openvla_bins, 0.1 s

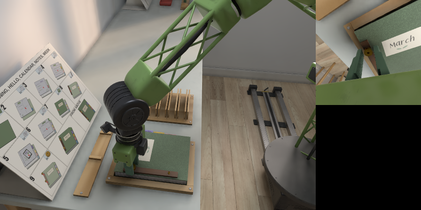R -75 187 738, 0 77 64, 30 -61 73, 28. Base. Camera 659, 1 -77 -64

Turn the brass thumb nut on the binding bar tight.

128 128 128 128 111 113 1 128 128 128
